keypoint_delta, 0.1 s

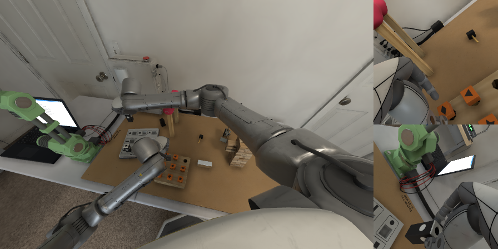R -337 488 520, 1 93 37, -100 1 0, 11, tips 16 32 134, 16 70 135, 7 49 67, -11 46 60. L -115 608 340, 0 100 0, -21 0 -98, 17, tips 15 -27 134, 16 -74 135, 7 -47 80, -11 -44 71. Base. Head -18 48. Camera 697, 0 74 67, 100 0 0

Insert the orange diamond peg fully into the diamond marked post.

R486562500486499501508498500t501517495i503484495m500499500r500500500 L500500500501500504499500496t500500500i500500500m500500500r500500500
